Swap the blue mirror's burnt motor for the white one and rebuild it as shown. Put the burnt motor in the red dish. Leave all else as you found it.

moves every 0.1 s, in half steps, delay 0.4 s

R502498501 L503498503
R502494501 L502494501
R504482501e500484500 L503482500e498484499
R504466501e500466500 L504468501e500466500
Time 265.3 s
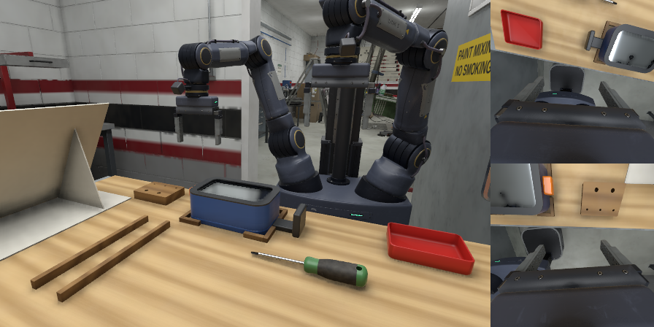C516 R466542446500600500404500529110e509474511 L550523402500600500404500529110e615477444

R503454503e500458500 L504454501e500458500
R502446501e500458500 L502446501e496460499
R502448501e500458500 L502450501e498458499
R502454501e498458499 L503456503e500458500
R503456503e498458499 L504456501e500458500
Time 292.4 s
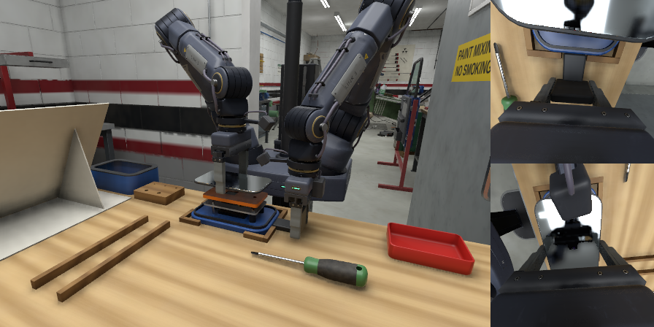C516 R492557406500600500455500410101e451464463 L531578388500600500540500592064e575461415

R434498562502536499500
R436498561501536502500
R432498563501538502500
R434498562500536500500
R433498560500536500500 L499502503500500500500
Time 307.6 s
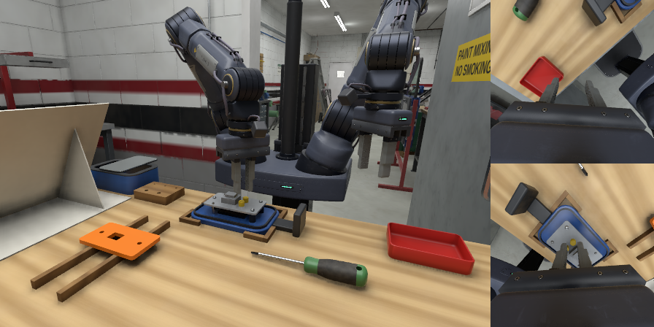C516 R499559398500600500411500455019e460466456 L567544388500600500472500596052e601448448

R498540501
R498544501
R499534503
R499518503500500500500
hold
hold
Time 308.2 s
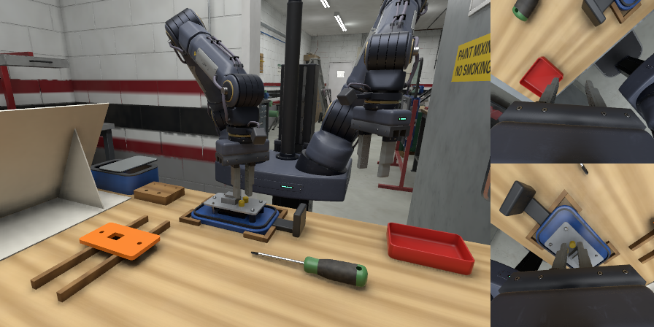C516 R499564397500600500411500455019e460467454 L567544388500600500472500596052e601448448

R501498502500500500481
hold
hold
hold
hold
hold
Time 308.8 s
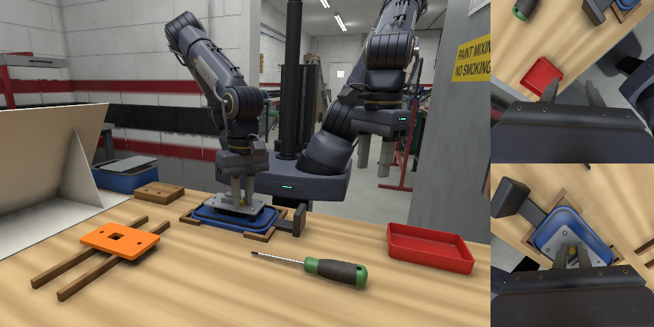C516 R499568397500600500410500455019e460469452 L567544388500600500472500596052e601448448

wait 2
R499466503
R497434504
R492422506500504500500
R481436511500512500500
R450458526500536500500
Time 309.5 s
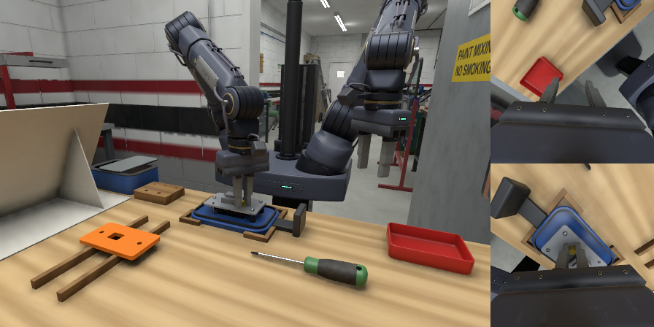C516 R499568397500600500410500455012e460469452 L567544388500600500472500596052e601448448

R418484543500560500500
R402496551500572500500
R399498552500574500500
R400498551500572500500
R399500552500572500500
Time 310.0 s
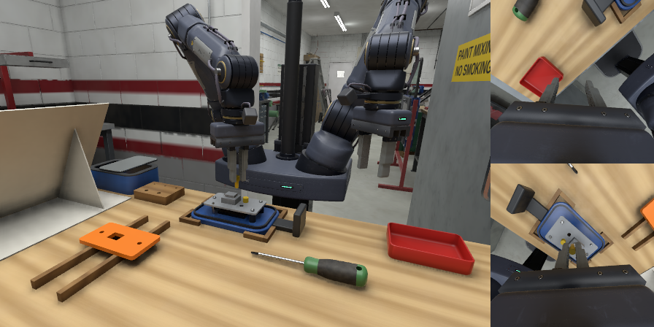C516 R494553400500600500406500467012e458462461 L567544388500600500472500596052e601448448

R399500552501572502500e480488556
R400498550501572502500
R400498550500570500500
R400498551500572500500 L501498502
R402500551500572500500
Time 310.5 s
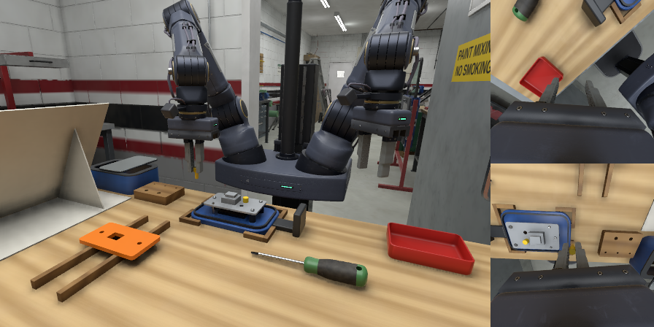C516 R467553413500600500406500534012e452455479 L567544388500600500472500596052e601448448

R407502546500568500500
R430518535500550500500
R461534521501528502500
R486548509501510502500
R497552504
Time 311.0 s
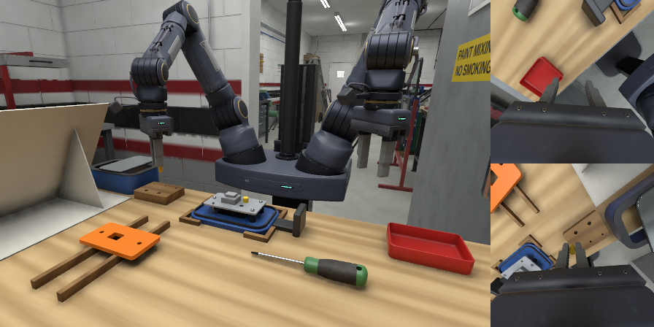C516 R440553426500600500448500586012e448452492 L567544388500600500472500596052e601448448

R501532502
R501510502
hold
hold
hold
